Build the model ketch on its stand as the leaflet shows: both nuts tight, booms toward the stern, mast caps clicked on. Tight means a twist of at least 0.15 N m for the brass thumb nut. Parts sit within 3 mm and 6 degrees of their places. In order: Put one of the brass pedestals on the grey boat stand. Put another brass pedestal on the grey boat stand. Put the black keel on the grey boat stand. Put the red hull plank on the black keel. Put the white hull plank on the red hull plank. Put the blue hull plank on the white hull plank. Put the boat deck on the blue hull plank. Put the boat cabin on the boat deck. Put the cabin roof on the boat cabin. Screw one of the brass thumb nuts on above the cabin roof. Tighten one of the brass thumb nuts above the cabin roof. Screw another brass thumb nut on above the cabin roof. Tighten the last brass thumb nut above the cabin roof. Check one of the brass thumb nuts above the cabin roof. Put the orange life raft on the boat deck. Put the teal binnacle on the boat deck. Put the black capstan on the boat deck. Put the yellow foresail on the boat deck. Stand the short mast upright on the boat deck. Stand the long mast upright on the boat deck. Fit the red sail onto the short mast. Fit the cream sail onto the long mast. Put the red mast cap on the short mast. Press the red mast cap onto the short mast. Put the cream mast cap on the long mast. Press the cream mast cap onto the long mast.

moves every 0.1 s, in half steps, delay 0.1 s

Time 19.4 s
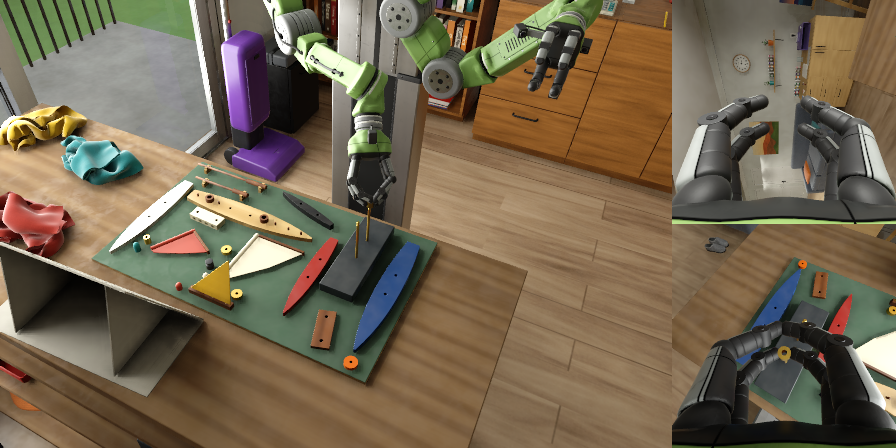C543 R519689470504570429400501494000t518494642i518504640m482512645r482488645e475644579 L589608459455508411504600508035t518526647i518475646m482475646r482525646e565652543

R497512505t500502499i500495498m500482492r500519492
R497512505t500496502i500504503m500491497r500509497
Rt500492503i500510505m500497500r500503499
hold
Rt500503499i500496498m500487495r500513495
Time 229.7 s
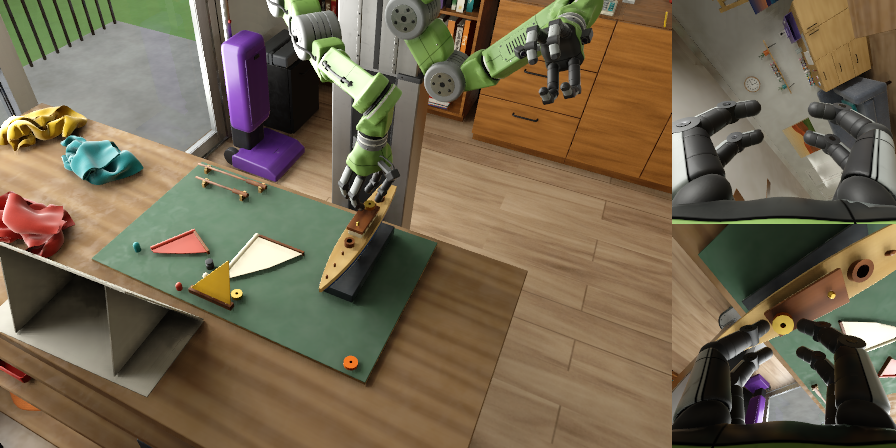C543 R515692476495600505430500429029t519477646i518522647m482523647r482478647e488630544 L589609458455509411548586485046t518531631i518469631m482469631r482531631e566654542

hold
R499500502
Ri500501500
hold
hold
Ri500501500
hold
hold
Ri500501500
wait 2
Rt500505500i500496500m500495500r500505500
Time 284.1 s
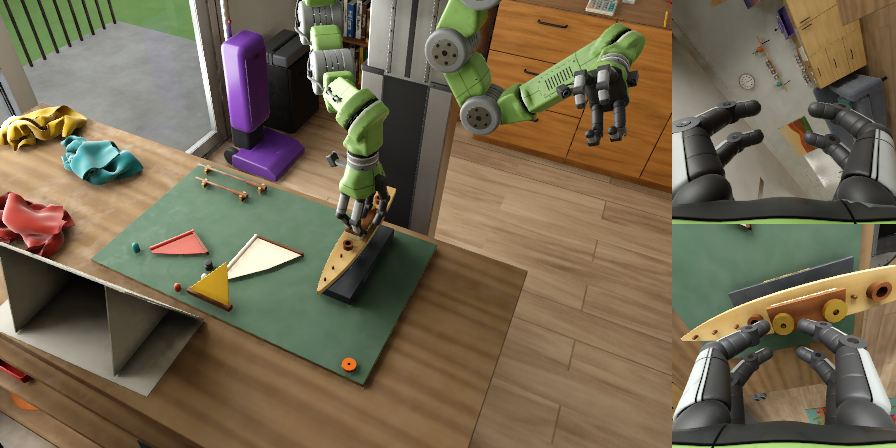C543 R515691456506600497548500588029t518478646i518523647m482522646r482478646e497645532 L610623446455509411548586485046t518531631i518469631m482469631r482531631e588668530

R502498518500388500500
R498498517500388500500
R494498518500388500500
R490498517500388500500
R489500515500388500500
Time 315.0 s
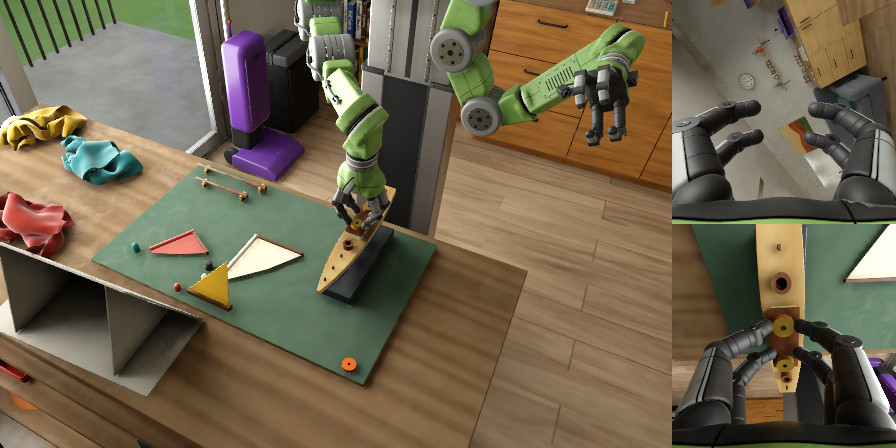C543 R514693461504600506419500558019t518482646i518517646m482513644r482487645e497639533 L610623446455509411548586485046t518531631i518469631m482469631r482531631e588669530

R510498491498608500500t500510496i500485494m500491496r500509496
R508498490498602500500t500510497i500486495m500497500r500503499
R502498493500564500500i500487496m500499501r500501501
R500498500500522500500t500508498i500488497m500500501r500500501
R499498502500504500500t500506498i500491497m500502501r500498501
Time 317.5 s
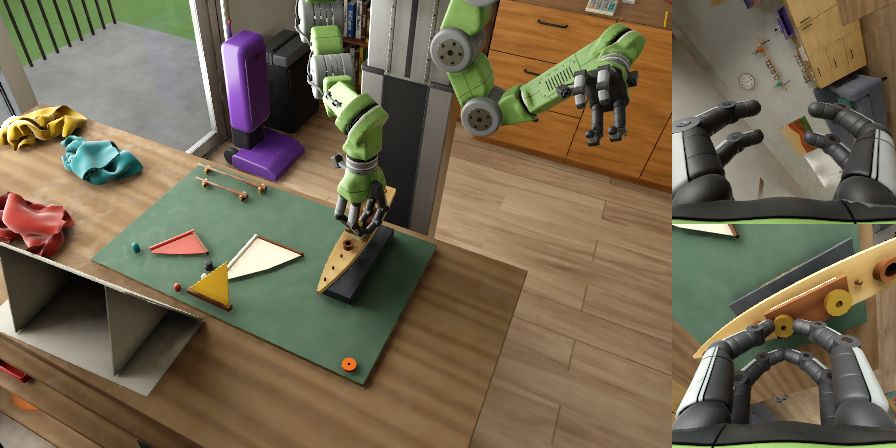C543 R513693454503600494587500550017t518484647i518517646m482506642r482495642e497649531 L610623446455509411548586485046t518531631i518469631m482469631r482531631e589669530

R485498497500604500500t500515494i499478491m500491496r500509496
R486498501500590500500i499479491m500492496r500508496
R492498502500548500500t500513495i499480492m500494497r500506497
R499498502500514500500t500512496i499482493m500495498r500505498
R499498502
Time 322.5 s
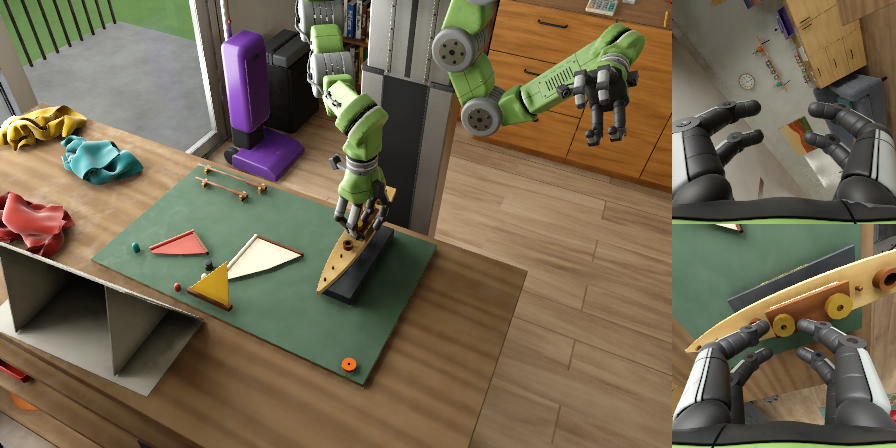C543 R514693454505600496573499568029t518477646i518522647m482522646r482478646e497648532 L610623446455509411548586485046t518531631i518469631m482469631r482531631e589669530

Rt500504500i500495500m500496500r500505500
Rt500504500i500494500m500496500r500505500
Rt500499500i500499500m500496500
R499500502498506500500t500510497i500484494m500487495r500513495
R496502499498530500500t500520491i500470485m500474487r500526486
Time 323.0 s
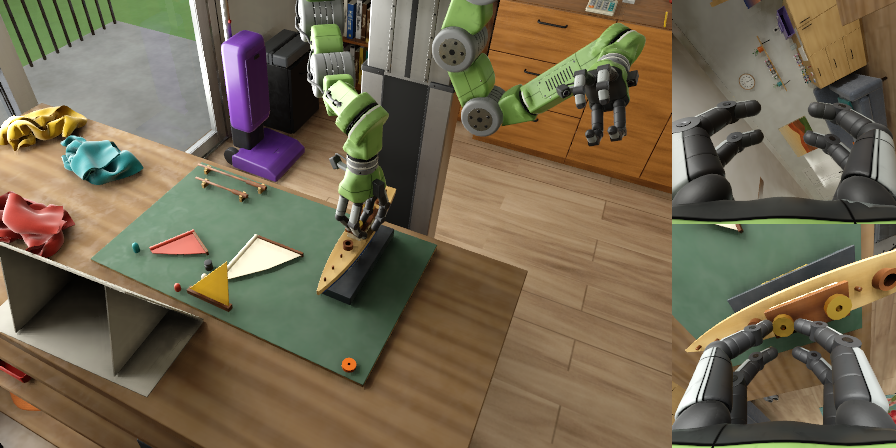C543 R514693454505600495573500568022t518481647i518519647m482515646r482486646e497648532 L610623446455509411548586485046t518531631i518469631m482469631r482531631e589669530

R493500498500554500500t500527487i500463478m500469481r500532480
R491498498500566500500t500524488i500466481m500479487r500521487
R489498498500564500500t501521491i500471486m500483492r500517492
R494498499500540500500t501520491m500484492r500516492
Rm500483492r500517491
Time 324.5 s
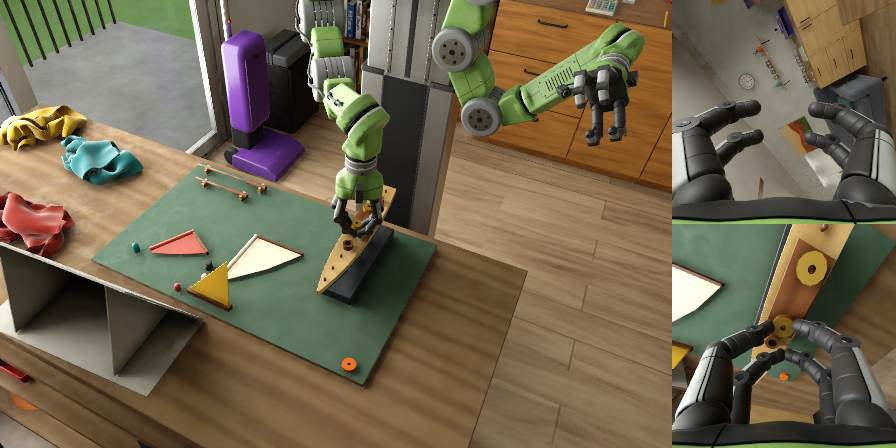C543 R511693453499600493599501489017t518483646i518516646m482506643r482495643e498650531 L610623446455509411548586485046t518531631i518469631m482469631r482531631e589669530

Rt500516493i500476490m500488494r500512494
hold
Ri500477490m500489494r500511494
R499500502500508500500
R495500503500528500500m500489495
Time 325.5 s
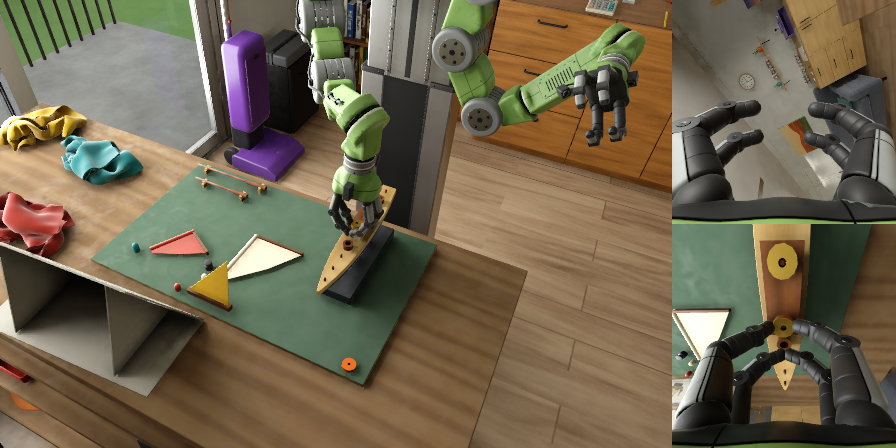C543 R509693454496600494586500449017t518483646i518516646m482506643r482495643e498651531 L610623446455509411548586485046t518531631i518469631m482469631r482531631e589669530

hold
R497498505500524500500
R493498506500548500500
R492498508500554500500
R494498508498550500500
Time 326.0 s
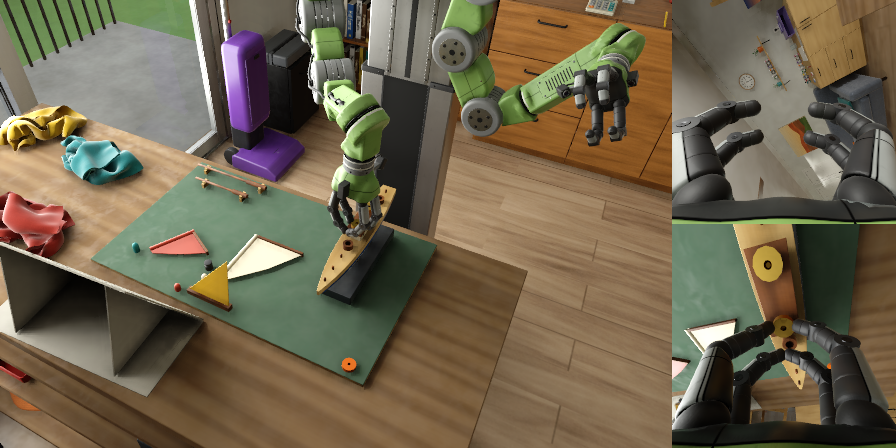C543 R508693454495600496572501431017t517483646i518516646m482506643r482495643e498651531 L610623446455509411548586485046t518531631i518469631m482469631r482531631e589669530

R495498505500532500500
R497498505500512500500
hold
hold
R497500505500520500500
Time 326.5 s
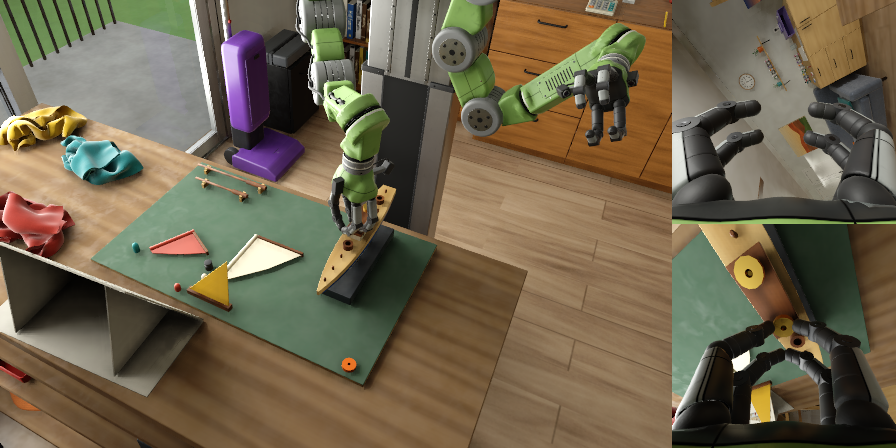C543 R508693455494600496557500418017t518483646i518517646m482506643r482495643e498652531 L610623446455509411548586485046t518531631i518469631m482469631r482531631e589669530

R496500507500540500500t501515494i499477491r500511495
R496498509500546500500i499477491
R496498509500542500500i499477491
R498500507500526500500i499477491
R499500504500510500500i499478491m500490495r500510495
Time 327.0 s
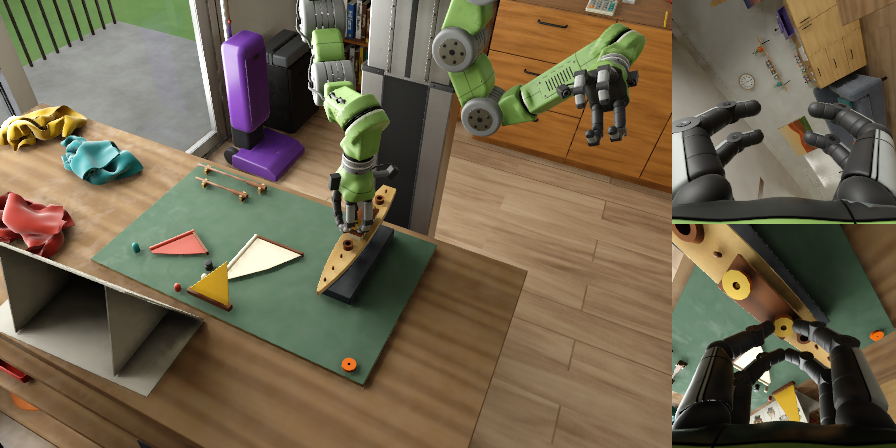C543 R507693456493600498528500404017t518483646i518517647m482506643r482495643e498652530 L610623446455510411548586485046t518531631i518469631m482469631r482531631e589669530

Ri499479491r500509495
Rt501514495i498480492m500491496
Rt501511496i499484494m500493497r500507497
R499500502500498500500t500504499i500495499m500498499r500502499
R499500502500496500500t500499500i500501500m500501500r500499500
R499500502500496500500i500501500m500501500r500499500
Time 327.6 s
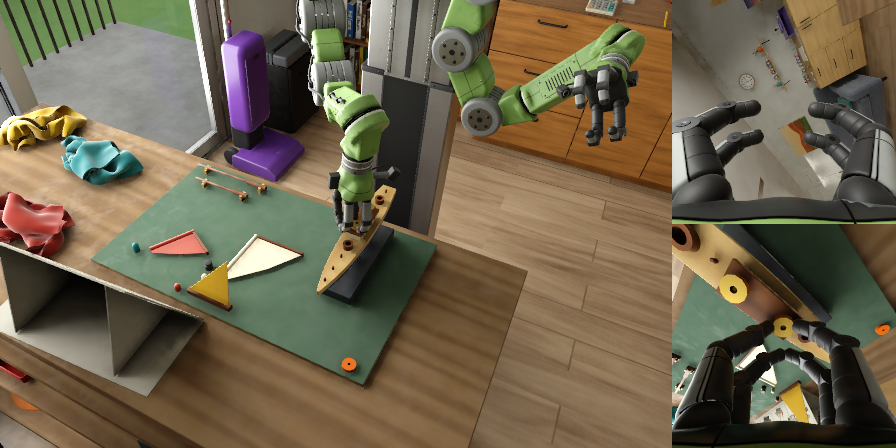C543 R507693456493600498527500404019t518482647i518517647m482507643r482494643e498652530 L610623446455509411548586485046t518531631i518469631m482469631r482531631e589669530

R499500502500490500500t500498500i500502500m500502500r500499500
R501496498500456500500t500498500i500502500m500502500r500498500
R504494493500420500500t500495500i500505500m500507501r500493501
R508494492500400500500t500497500m500510502r500488502
R511496493500392500500t500499500m500510503r500488503
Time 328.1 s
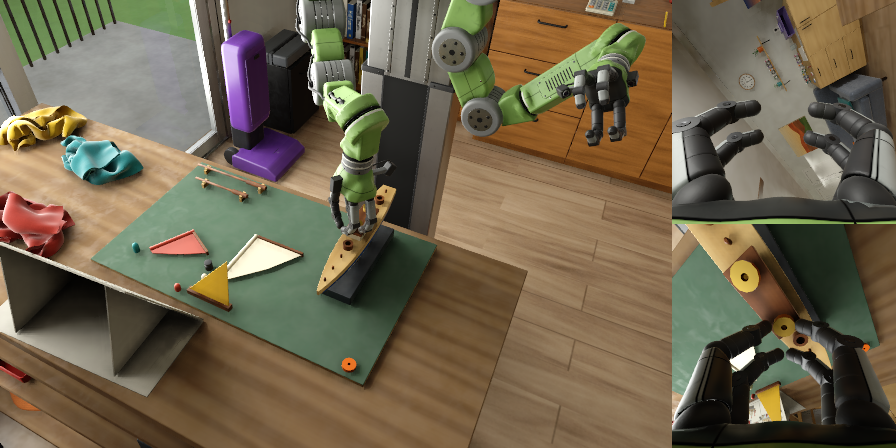C543 R508692455495600496564500424028t518478647i518522647m482512644r482489644e498651530 L610623446455510411548586485046t518531631i518469631m482469631r482531631e589669530

R513498495498392500500i500501500m500507502
R514498497498392500500m500505501r500495501
R515498501500392500500t501500500i500499500
R515498504500392500500
R514502507500392500500
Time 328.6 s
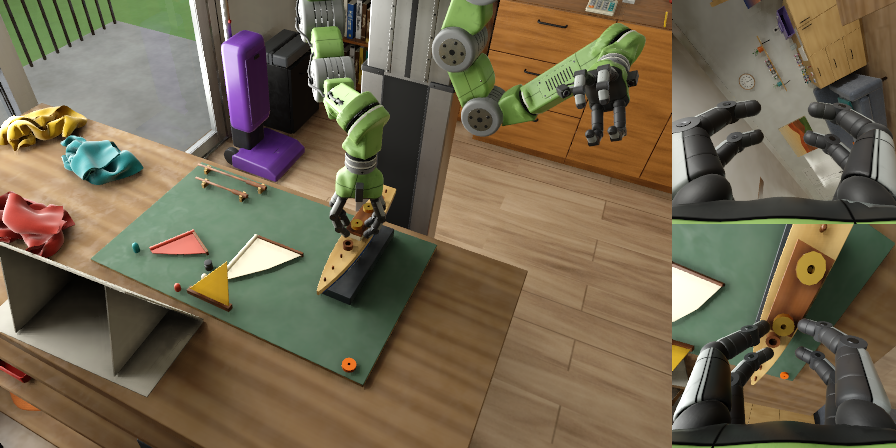C543 R512692453501600493599501516029t518478647i518523647m482522646r482478646e498650531 L610623446455509411548586485046t518531631i518469631m482469631r482531631e589669530

R511504510500398500500
R506502507500436500500
hold
hold
hold
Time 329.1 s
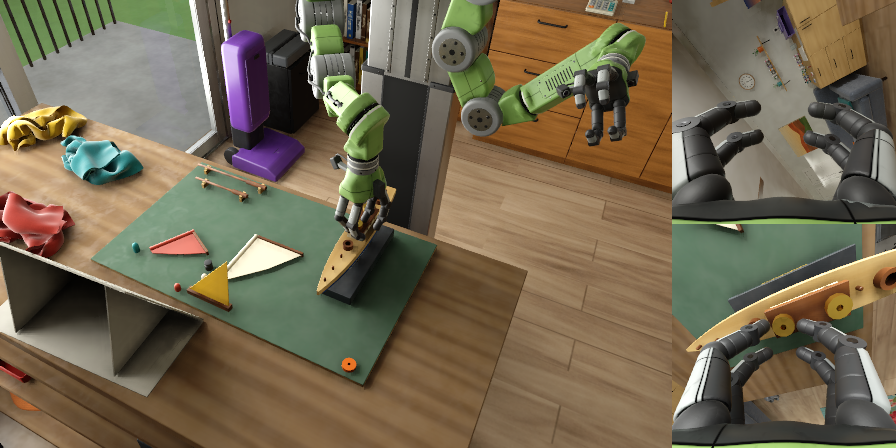C543 R514693454504600495573500568029t519478647i518522647m482522646r482478646e497648531 L610623446455509411548586485046t518531631i518469631m482469631r482531631e589669530

hold
hold
hold
R497500505
Ri500501500
R499500502
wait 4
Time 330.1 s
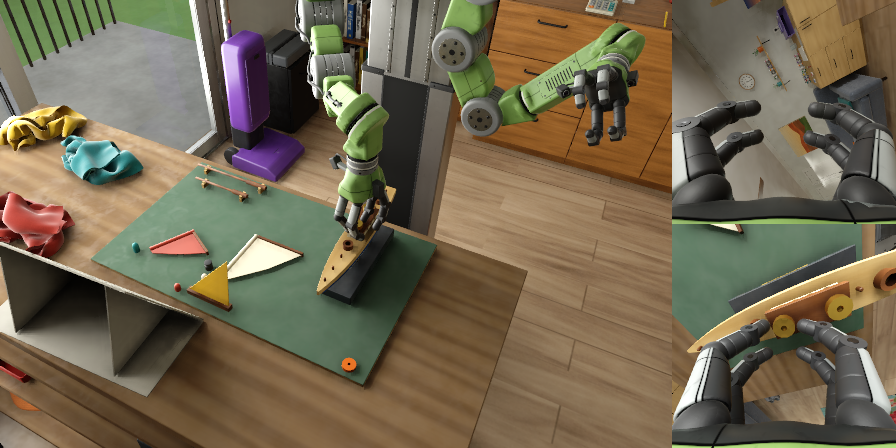C543 R514693454504600495574500568029t519478647i518522646m482522646r482478646e497649532 L610623446455509411548586485046t518531631i518469631m482469631r482531631e589669530

hold
R500500502500498498500t500505500i500496500m500496500r500504500
hold
Rt500505500i500496500m500496500r500504500
Rt500500499i500496500m500496500r500504500
Ri500500501m500496500r500504500
R500500502500502500500t500507498i500492498m500493498r500507498
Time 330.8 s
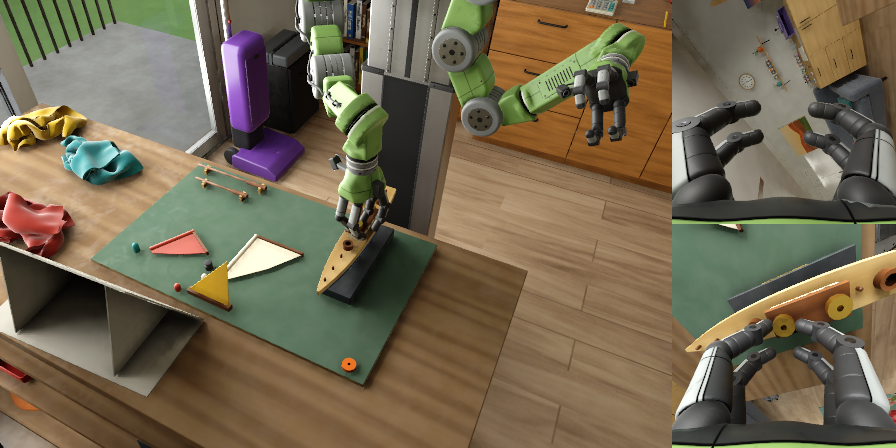C543 R514693454505600495573500568023t519481647i518520647m482517646r482483646e497648531 L610623446455509411548586485046t518531631i518469631m482469631r482531631e589669530

R498500500500522500500t500519493i500477490m500479490r500521490
R494500499498544500500t500528487i500464480m500468481r500532481
R494498499498554500500t500529485i500463478m500473482r500527482
R494498499500556500500t500526487i500465481m500478487r500522487
R494498501500556498500t500520491i500473487m500485493r500515493
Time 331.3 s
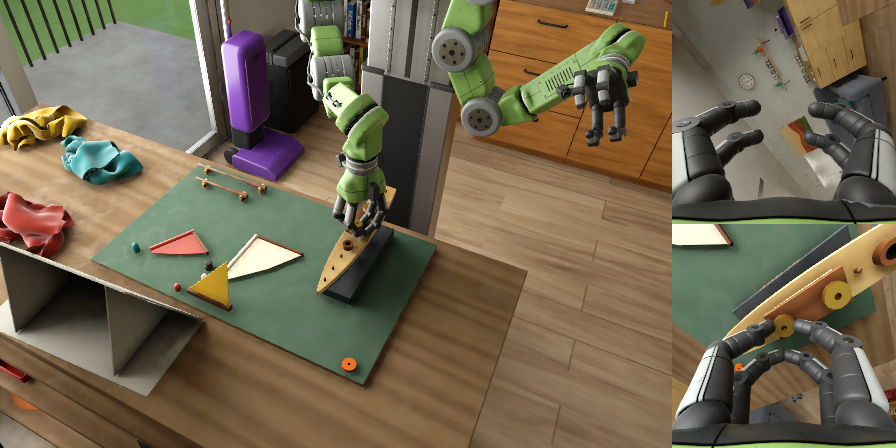C543 R513693453503600494591500541017t518484646i518517645m482505641r482495641e497650531 L609623446455510411548586485046t518531631i518469631m482469631r482531631e589669530

R492498502500552498500i500474488m500486493r500514493
R495498503500532500500
Rt501520492r500514493
hold
Rt501519492i500475489m500487493r500513493
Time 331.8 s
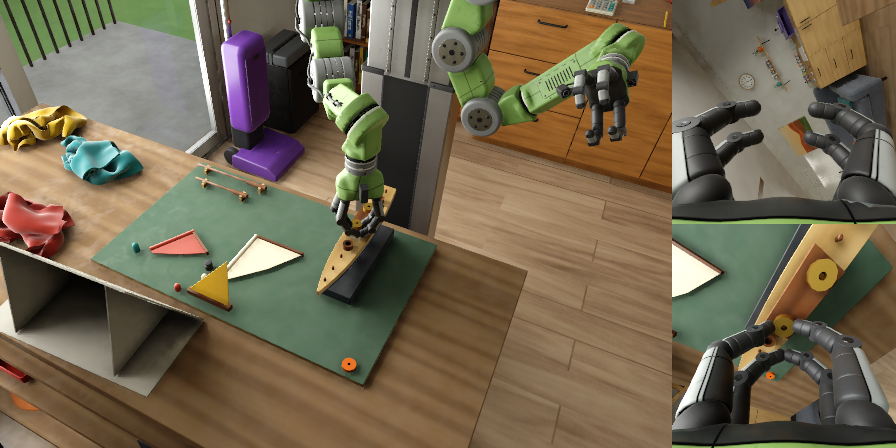C543 R512693453501600493599500513017t518484646i518517646m482506642r482495642e497650531 L610623446455509411548586485046t518531631i518469631m482469631r482531631e589669530

R500500502500504500500t501518492i499477490m500488494r500512494
R499500502500518500500t501517493i499478491m500490495r500510495
R495500503500534498500i499479491
R495500503500542498500t501516493i499480492m500491496r500509496
R495500503500540500500i499480492
R497500505500526500500i499480492r500508496
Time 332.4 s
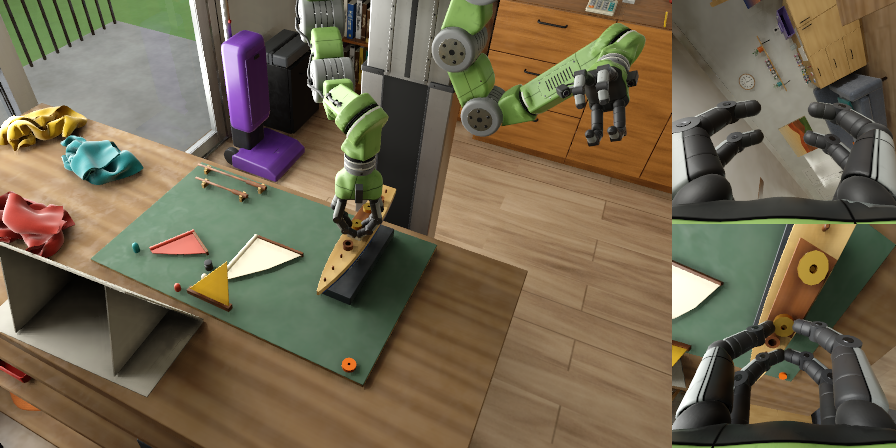C543 R511693453499600493599500489017t518484646i518517646m482506642r482495642e497651531 L610623446455509411548586485046t518531631i518469631m482469631r482531631e589669530

Rt501515494i499481492m500492496
Ri499481492
Ri498481493
R499500504500504500500i498481493r500508497
R497500505500518500500i498481493m500492497
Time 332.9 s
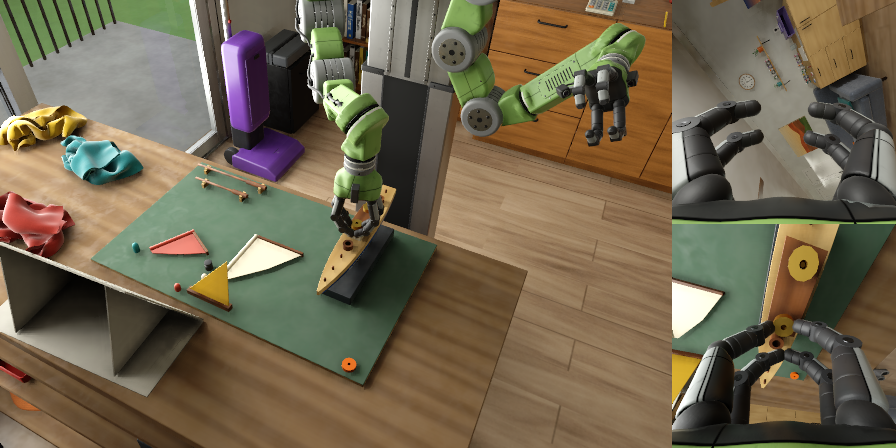C543 R510693453499600493598500481018t517484647i518517646m482506642r482494642e497651531 L610623446455509411548586485046t518531631i518469631m482469631r482531631e589669530

R495500505500534500500i498481493r500507497
R495500505500542498500i498481493m500493497
R495500505498540499500t501514495i498482493
R497500505500526500500i498482493r500506497
Ri497482493m500494497
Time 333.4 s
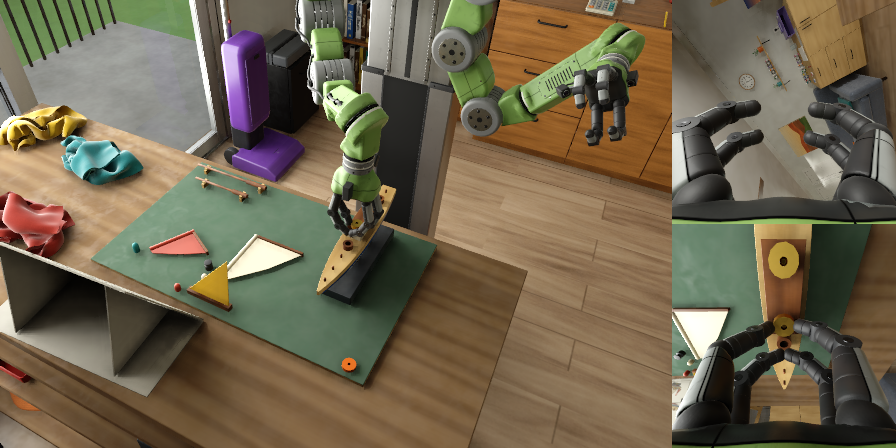C543 R509693454497600494588500453019t517483647i518518646m482506643r482494643e497652531 L609623446455509411548586485046t518531631i518469631m482469631r482531631e589669530

Rt502513494i497483493m500495497r500505497
Rt502513495i497484494m500495498r500504498
Rt501510497i498488496m500497499r500503499
Rt500503499i499496499m500499500r500501500
R503500505500496500500t500499500i500501500m500501500r500499500
Rt500499500i500501500
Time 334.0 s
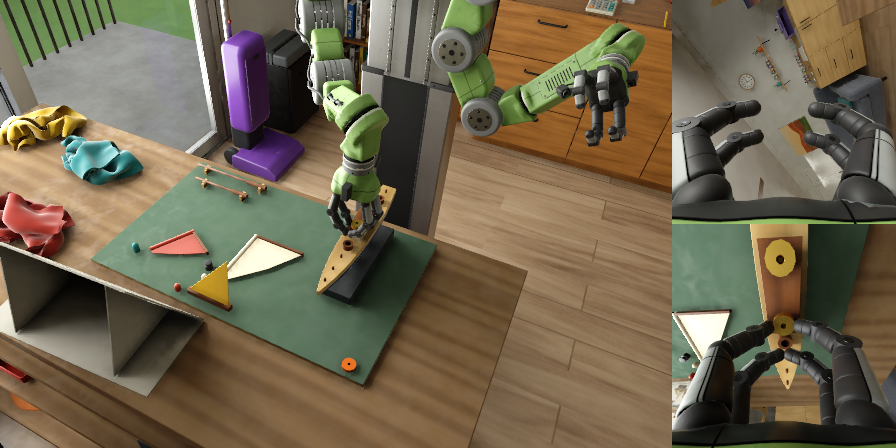C543 R509693453496600494588500453021t517482647i518519646m482507643r482493643e498651531 L610623446455509411548586485046t518531631i518469631m482469631r482531631e589669530

R501500506500490500500t500499500i500502500m500502500r500498500
R505500503500460498500t500499500i500502500m500502500r500498500
R508498500498430499500t500496499i500505500m500508501r500492501
R510498500498414500500t501496499i500504500m500510502r500490502
R513498501500406500500t501498499i500502500m500510502r500490502
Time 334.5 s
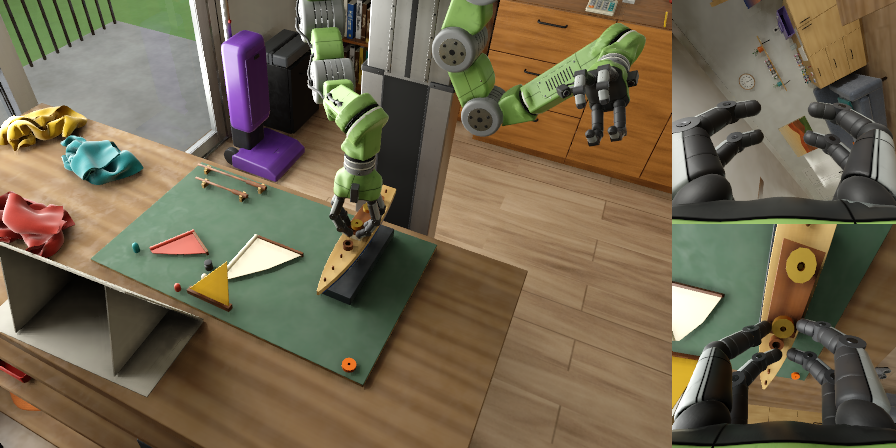C543 R511693453500600492600500497030t517477647i518524647m482514644r482486644e497651531 L610623446455509411548586485046t518531631i518469631m482469631r482531631e589669530

R514500505500404500500t501500500i500499500m500507502r500492502
R510498506500412500500m500505502r500495502
R502500508500444500500i500494499
R496500509500480500500i500492499r500498501
Ri500492498e499492502 Le502502500
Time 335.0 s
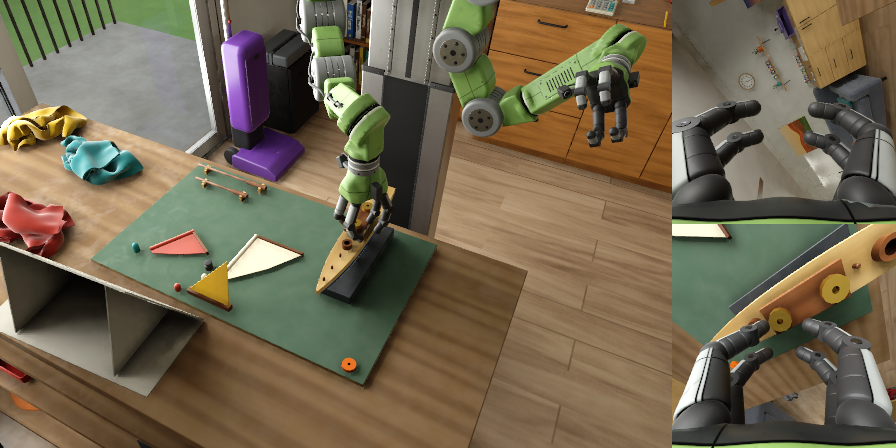C543 R515693453505600494584499555034t518477647i518528648m482522647r482478647e497649531 L610623446455510411548587485046t518531631i518469631m482469631r482531631e589669530

Ri500491498
Ri500491498
Ri500490498
Ri500489498
Rt500501500i500489497
Ri500488497
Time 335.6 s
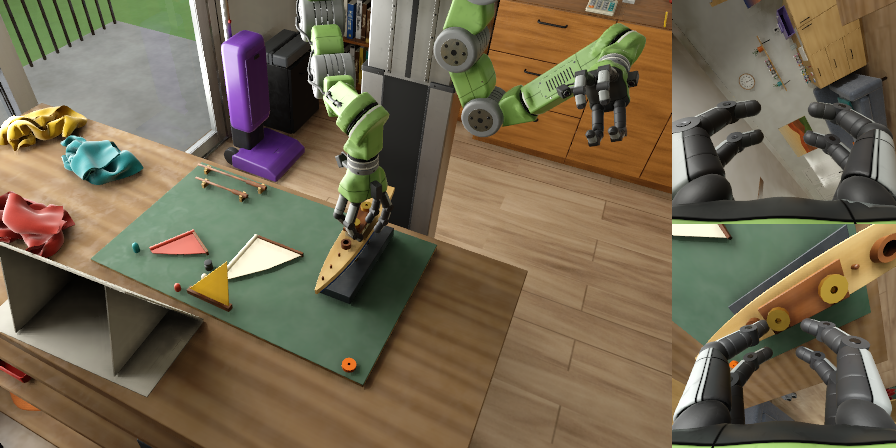C543 R515693454505600494584499555034t518477647i518527648m482522647r482478647e497648532 L610623446455509411548586485046t518531631i518469631m482469631r482531631e589669530

Ri500487497
hold
Ri500486496
Ri500486496
Rt501502499i500485495
Ri500484495
hold
Rt500503499i500483495
hold
Ri500482494
hold
Ri500481494
R493502504t499504499
R494502501i500481494
R496502501i500480493
R498500500
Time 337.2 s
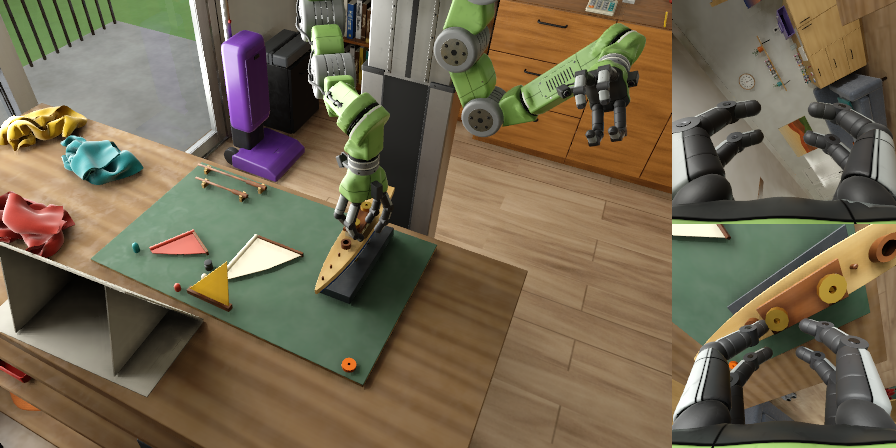C543 R515693454505600494584499555032t518477646i518525647m482522647r482478647e497648531 L610623446455509411548586485046t518531631i518469631m482469631r482531631e589669530

R498498499i500480493
R498496499t500504499
R496496501t501504500
R499494502i500499500
R497492503t501502500i500503501
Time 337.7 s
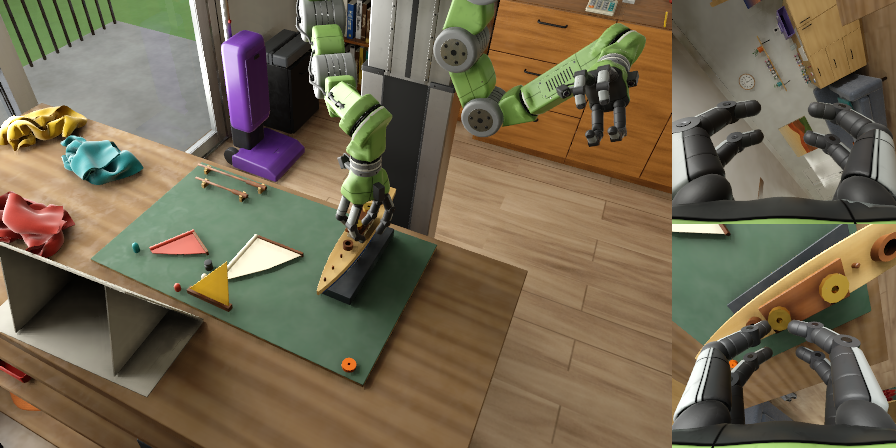C543 R516693453505600494584499555017t518479647i518512643m482522647r482478647e498648530 L609623446455510411548586485046t518531631i518469631m482469631r482531631e589669530

R493492506i500505502
R492494508t500501499i500505502
R492498508i500505502
R492500508t500498500i500505501
Ri500504501
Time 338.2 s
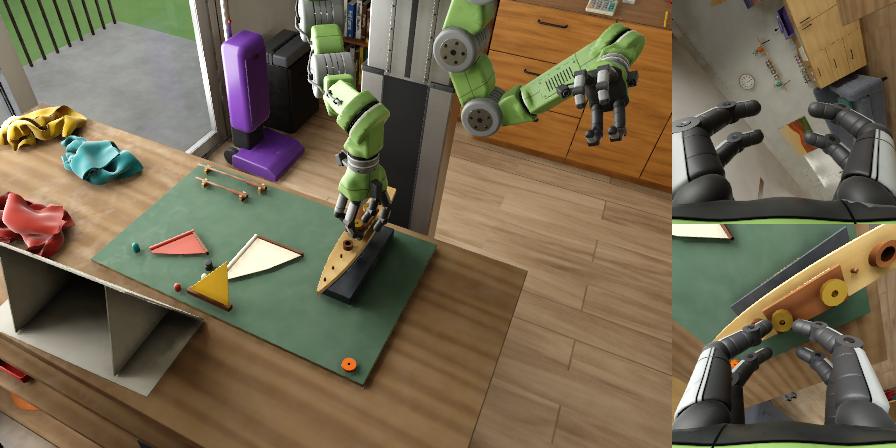C543 R514692454504600494584500555023t519480646i518519646m482522647r482478647e497648531 L610623446455509411548586485046t518531631i518469631m482469631r482531631e589669530

hold
Rt500499500
Ri500501500
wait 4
R499502502
R499506502500500502500
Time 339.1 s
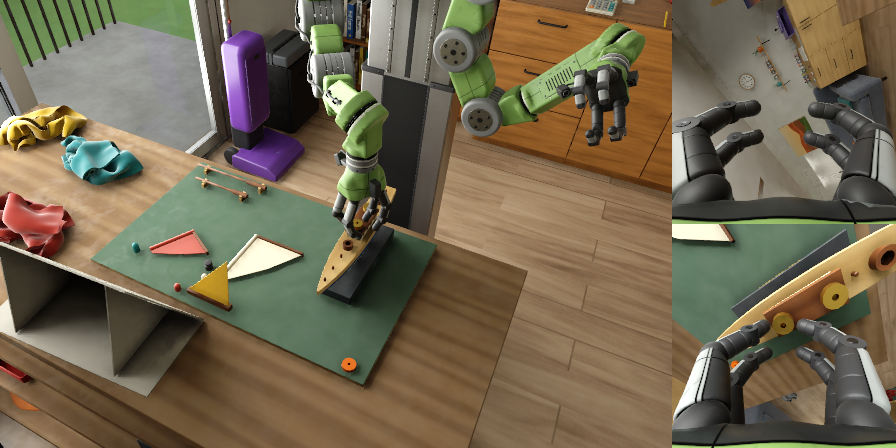C543 R514692454504600494584500555028t519478646i518522647m482522647r482478647e497648531 L610623446455509411548586485046t518531631i518469631m482469631r482531631e589669530

hold
hold
hold
Rt500504500i500495500m500495500r500505500
hold
Rt500504500i500495500m500495500r500506500
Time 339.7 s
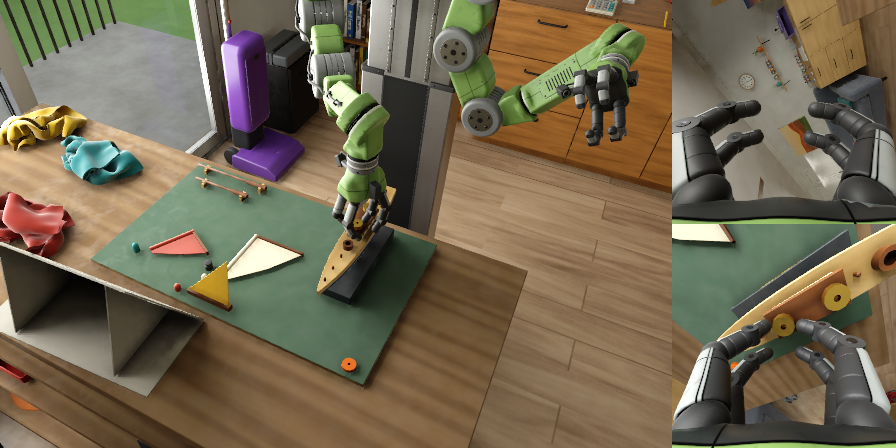C543 R514693454503600494584500555023t519481646i518519647m482519647r482481647e497648531 L610623446455509411548586485046t518531631i518469631m482469631r482531631e589669530

Rt500504500i500495500m500495500r500506500
Rt500499500i500500499m500495500r500505500
Rm500495500r500506500
Rm500495500r500506500
Rm500495500r500506500
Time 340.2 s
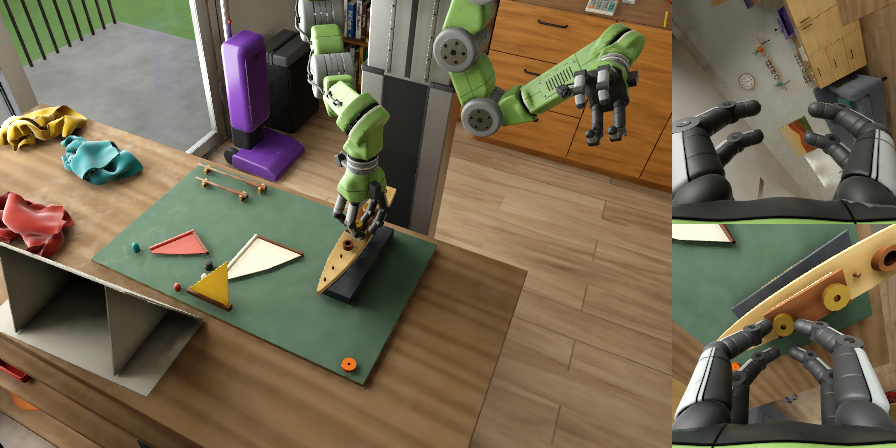C543 R514693454503600494584500555023t519480646i518519646m482512647r482489647e497648531 L610623446455509411548586485046t518531631i518469631m482469631r482531631e589669530

Ri500501501m500495500r500506500
Rm500494500r500505500
Rt500503499i500496499m500495498r500505498
Rt500512496i500483494m500485492r500516492
Rt500501500i500498500m500497499r500502499
Rt500504499i500492498m500491497r500509496
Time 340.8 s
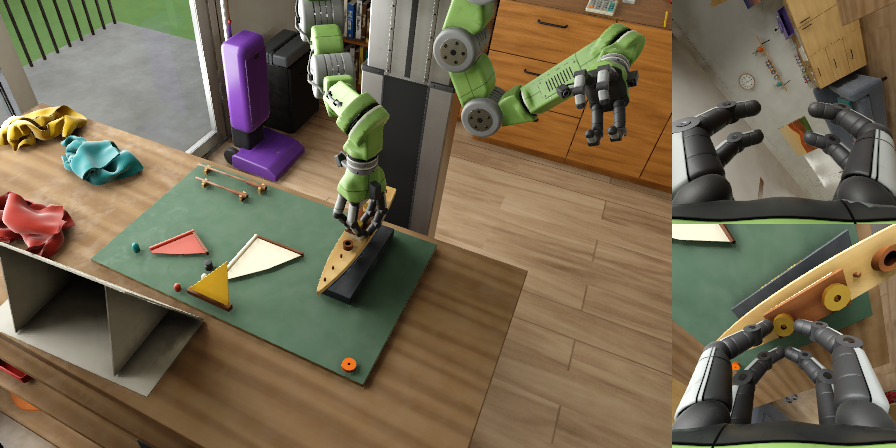C543 R514693454503600494584500555020t519482646i518518647m482507647r482494647e497648531 L610623446455509411548586485046t518531631i518469631m482469631r482531631e589669530

Rt500512495i500481492m500481490r500520489
Rt500520491i500471486m500471482r500530482
Rr500529482
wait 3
R499498502500510500500
R496498501500524500500
R494498501500534500500
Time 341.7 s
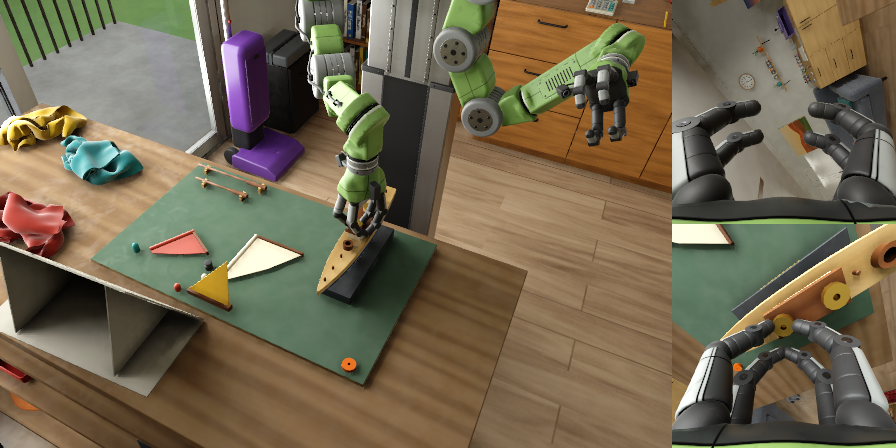C543 R513693454503600494588500548017t518483646i518517646m482505646r482496646e497648531 L610623446455509411548586485046t518531631i518469631m482469631r482531631e589669530

R494498501500536500500
R494498501500538500500
R494498499498538500500
R496498499498530500500
hold
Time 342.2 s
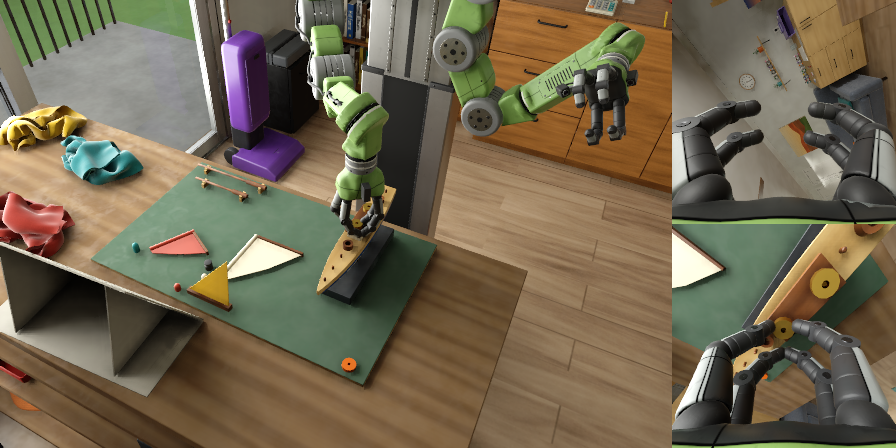C543 R512693454501600494598500518016t519484645i518516646m482505646r482496646e497649531 L609622447455509411548586485046t518531631i518469631m482469631r482531631e589669530

hold
hold
hold
R501496496498494499500t500509497i500486495m500485493r500515493
R501496496498486499500t500499500i500499500m500499500r500501500
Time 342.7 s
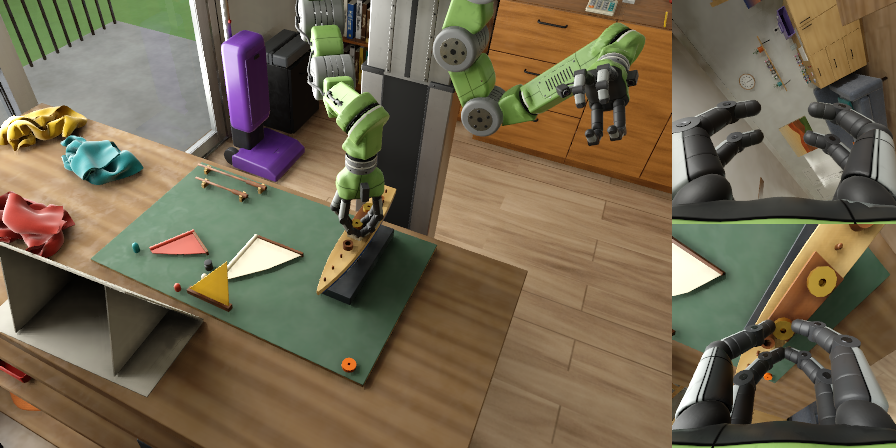C543 R512693454501600494598500518017t519483646i518516646m482506646r482495646e497649531 L610623447455509411548586485046t518531631i518469631m482469631r482531631e589669530

Ri500501500m500501500r500499500
R501498496500496500500t500499500i500501500m500501500r500499500
Rt500499499i500501499m500501499r500499499
Rt500498499i500501499m500502499r500498499
Rt500494500i500506500m500510500r500490500
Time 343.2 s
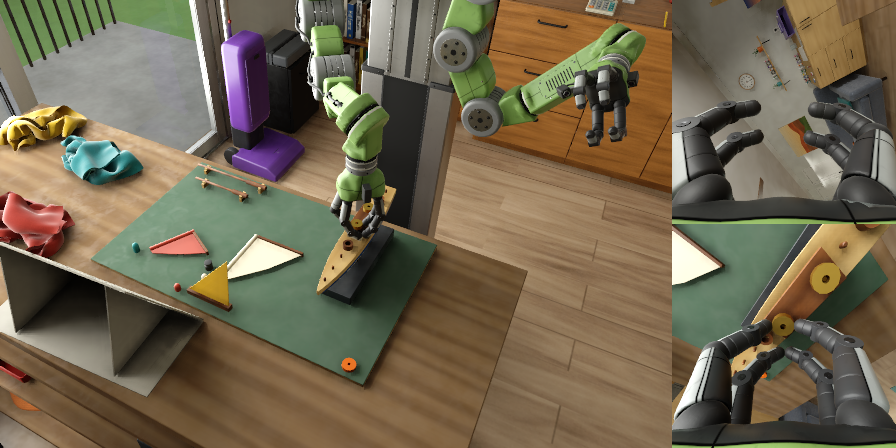C543 R512693453502600494597500523024t519480645i518519646m482508646r482493646e497649531 L610623446455510411548586485046t518531631i518469631m482469631r482531631e589669530

Rt499493501m500513500r500486500
R499496506t499496501i500504500m500511500r500488500
Rt500500501i500500501
Rt500503500i500498500
R499498502t500504500
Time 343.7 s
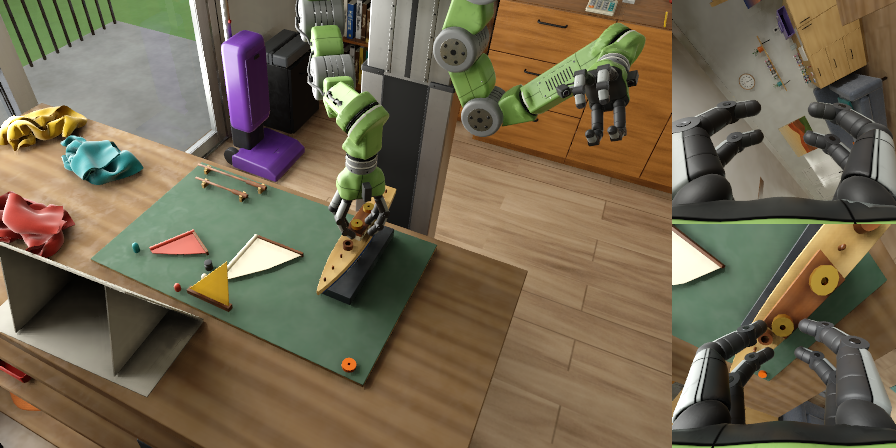C543 R512692454502600494597500523030t518477646i518523646m482521646r482479646e497649531 L610623446455509411548586485046t518531631i518469631m482469631r482531631e589669530

hold
Ri500499500
hold
hold
hold
hold
hold
hold
R500500500
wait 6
R497500505t500505500i500496500m500496500r500504500
hold
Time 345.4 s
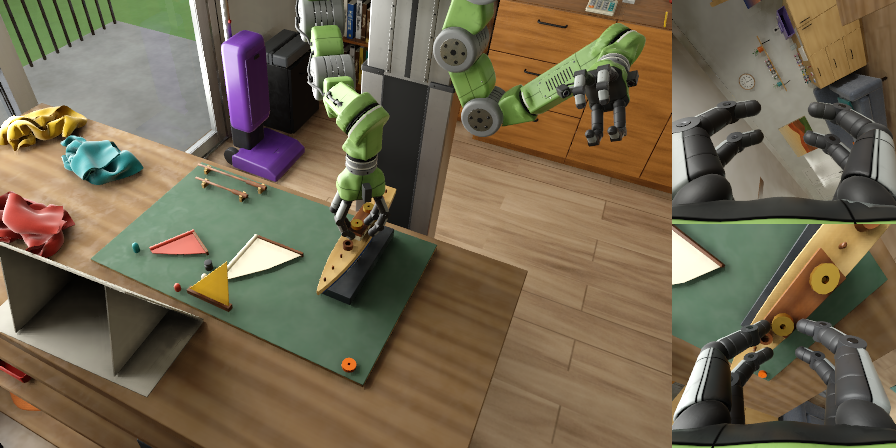C543 R512693453502600494597500523027t518478646i518522646m482521646r482479646e497649531 L610623446455509411548586485046t518531631i518469631m482469631r482531631e589669530

Rt500505500i500496500m500496500r500504500
R499500502498506500500t500499500i500501500m500496500r500504500
R496500501498530500500t500506498i500492498m500494498r500507498
R492500502500554500500t500517493i500476490m500479491r500521491
R490498502500566500500t500526487i500464481m500468482r500532482
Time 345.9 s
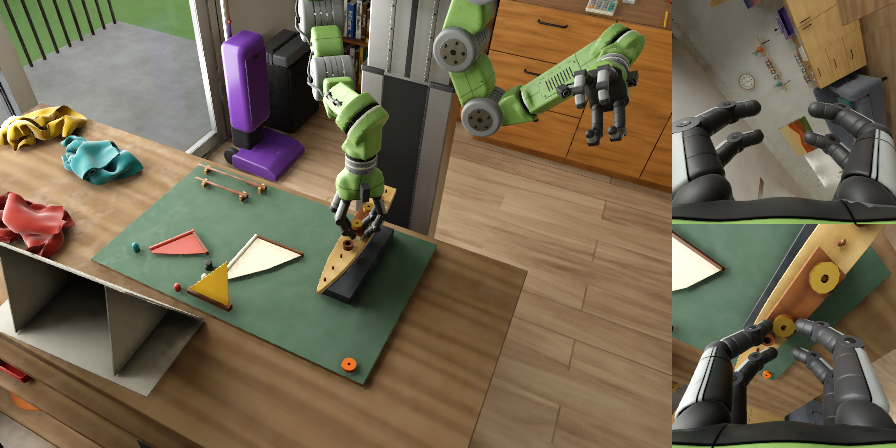C543 R511693453500600493600500507020t518482646i518518646m482513645r482487645e497650531 L610623446455509411548586485046t518531631i518469631m482469631r482531631e589669530

R489498505500564500500i500467482m500475486r500524486
R493498506500540500500t501517492i500476489m500488494r500512494
R497496503500516500500t501513495i500481492m500494497r500507497
Rt501514494i500479491m500492496r500509496
Rt501516493i500478490m500489495r500511495
